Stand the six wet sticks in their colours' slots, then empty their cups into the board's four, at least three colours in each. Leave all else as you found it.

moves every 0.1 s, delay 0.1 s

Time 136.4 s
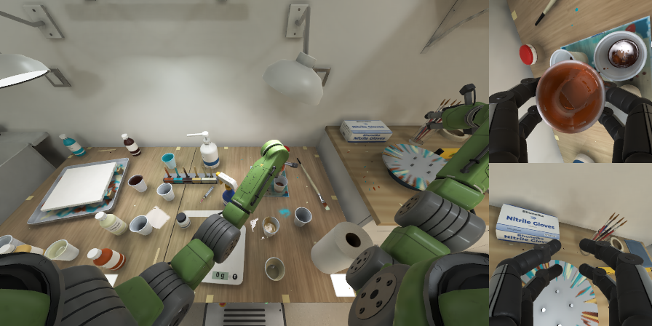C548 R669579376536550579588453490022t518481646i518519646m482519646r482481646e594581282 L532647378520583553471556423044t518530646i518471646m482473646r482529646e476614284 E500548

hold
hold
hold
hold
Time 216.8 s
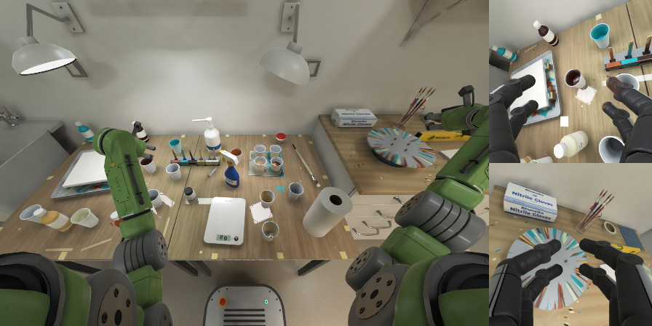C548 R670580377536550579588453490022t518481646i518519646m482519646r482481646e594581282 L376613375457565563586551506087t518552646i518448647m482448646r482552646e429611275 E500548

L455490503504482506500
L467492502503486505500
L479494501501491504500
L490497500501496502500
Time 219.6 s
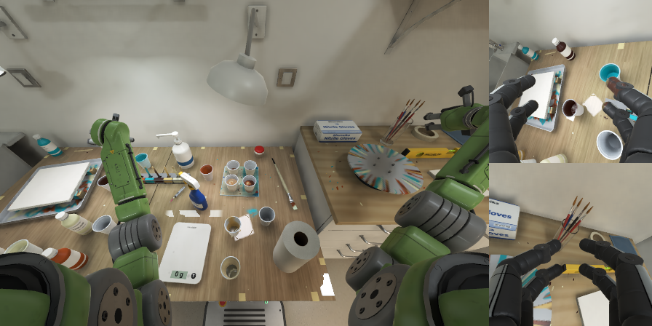C548 R670580376536551579588453490022t518481646i518519646m482519646r482481646e593581281 L357609376437557553577557529087t518552646i518448647m482448646r482552646e425608281 E500548

hold
L492509496503496497500
L485520495505491494500
L477531492508487490500
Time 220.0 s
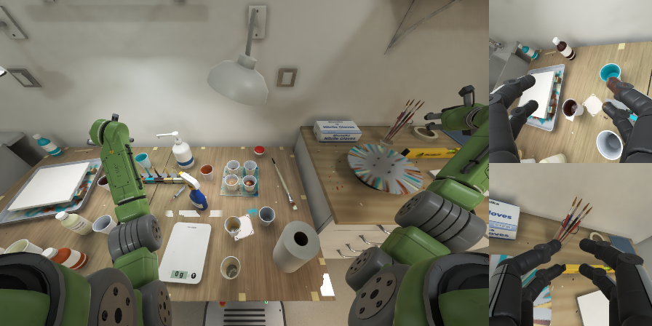C548 R670580376536550579588453490022t518481646i518519646m482519646r482481646e594581282 L355611376437558552577554534087t518552646i518448647m482448646r482552646e425609281 E500548

L470538489510483488500
L466543487511481486500
L464545487512480485500
L464545487512479485500
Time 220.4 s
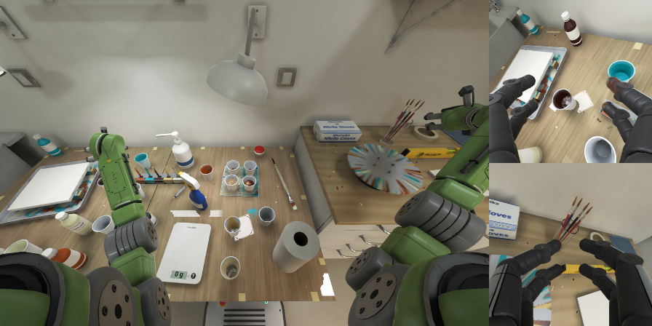C548 R670580376536550579588453490022t518481646i518519646m482519646r482481646e594581282 L342628371436563544573532560087t518552646i518448647m482448646r482552646e420612280 E500548

L466544487512480486500
L470539489511482488500
L475532490509485490500
L482522492506490493500
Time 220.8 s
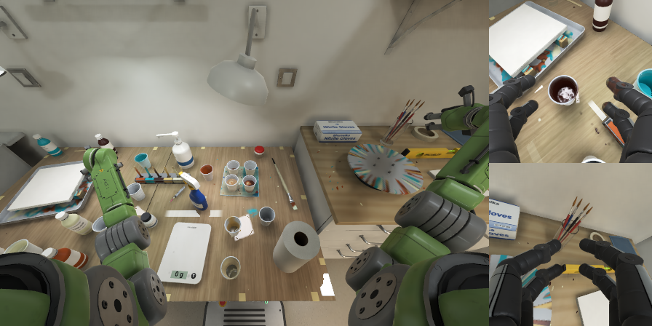C548 R670580376536550579588453490022t518481646i518519646m482519646r482481646e594581282 L329647367437569537556507582087t518552646i518448647m482448646r482552646e413612282 E500548

L489514495504494495500
L495506497502497498500
hold
hold
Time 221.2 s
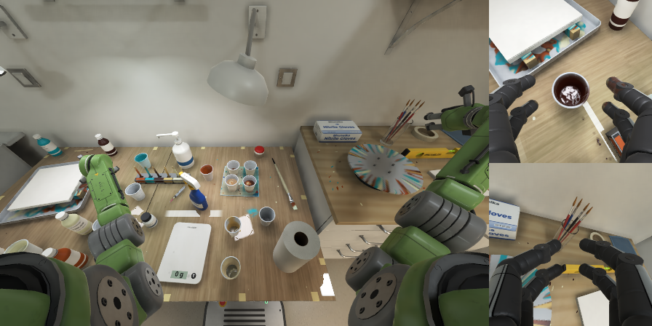C548 R670580376536550579588453490022t518481646i518519646m482519646r482481646e594581282 L325652365439571535550500587087t518552646i518448647m482448646r482552646e411612282 E500548

hold
hold
hold
hold
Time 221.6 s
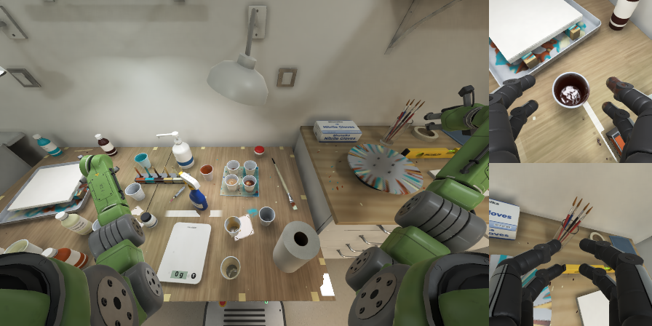C548 R670580376536550579588453490022t518481646i518519646m482519646r482481646e594581282 L325652365439571535550500587087t518552646i518448647m482448646r482552646e411612282 E500548

hold
hold
L496511503t500496500i500503500m500503500r500496500
L491522506t500493500i500508500m500508500r500491500
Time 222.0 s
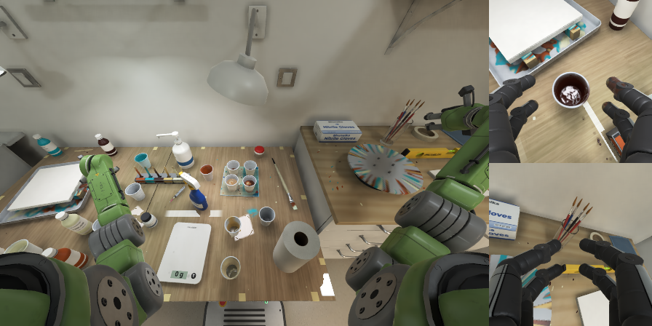C548 R670580376536550579588453490022t518481646i518519646m482519646r482481646e594581282 L324654366439571535550500587087t518551646i518449647m482449646r482552646e410612283 E500548

L490527506t500497500i500502500m500503500r500497500
L492527504t500501500m500499500r500501500
L494527502m500497500
L496525501r500502500
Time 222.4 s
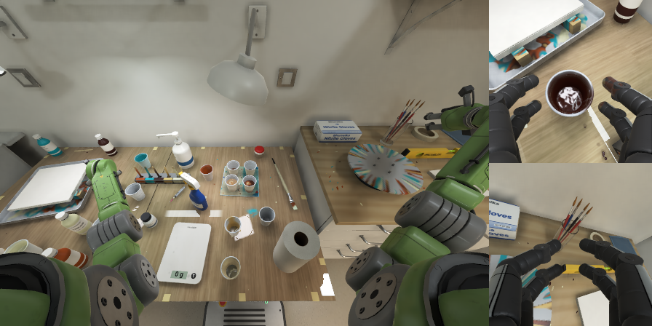C548 R670580376536550579588453490022t518481646i518519646m482519646r482481646e594581282 L321666368439571535550500587082t518549647i518451647m482451647r482549646e407612286 E500548

L497521500
L498516500
L499508500
L500502499
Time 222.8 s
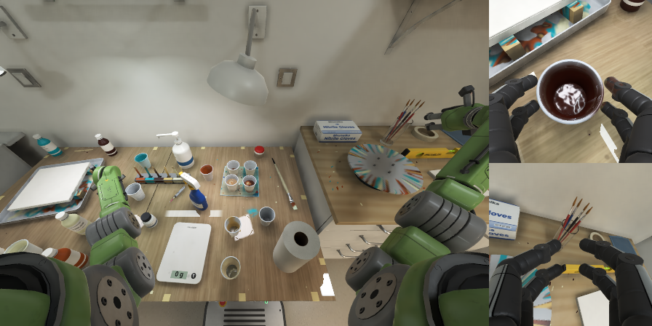C548 R670580376536550579588453490022t518481646i518519646m482519646r482481646e594581282 L320673368439571535550500587082t518549646i518451647m482451646r482549646e406612288 E500548

hold
hold
hold
Lt500496500i500503500m500503500r500497500
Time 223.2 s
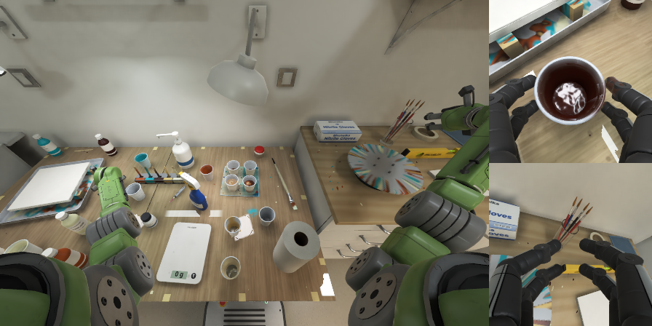C548 R670580376536550579588453490022t518481646i518519646m482519646r482481646e594581282 L320673368439571535550500587082t518549646i518451647m482451646r482549646e406612288 E500548

Lt500491500i500508500m500509500r500491500
Lt500488500i500512500m500512500r500487500
Li500512500m500512500r500488500
Lt500491500i500512500m500512500r500488500
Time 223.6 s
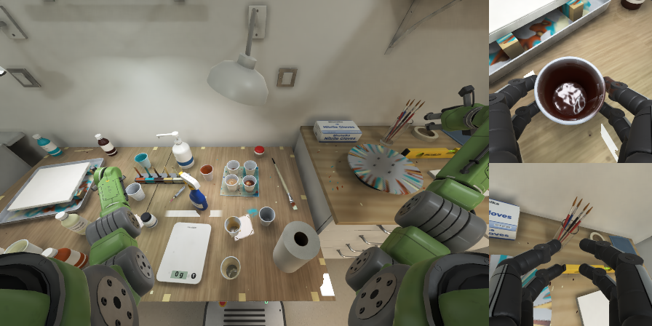C548 R670580376536550579588453490022t518481646i518519646m482519646r482481646e594581282 L320673368439571535550500587065t518540647i518459647m482459646r482540646e406612288 E500548

Lt500489500i500512500m500512500r500488500
Lt500489500i500512500m500512500r500488500
Lt500499500i500502500m500501500r500499500
Lt500498499i500508498m500504499r500497499
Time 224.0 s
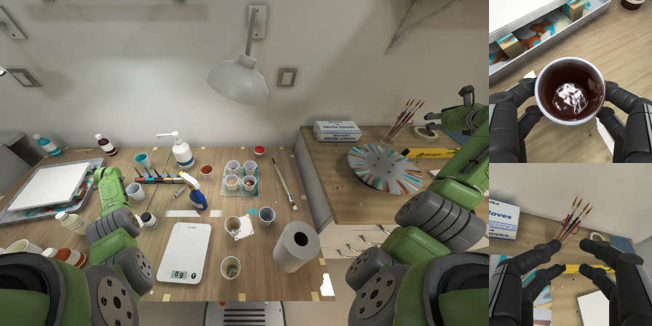C548 R670580376536550579588453490022t518481646i518519646m482519646r482481646e594581282 L320673368439571535550500587049t518532647i518467648m482470647r482529647e406612288 E500548

Lm500505498
Lt500493499i500510498m500507499r500493499
hold
Lm500505499
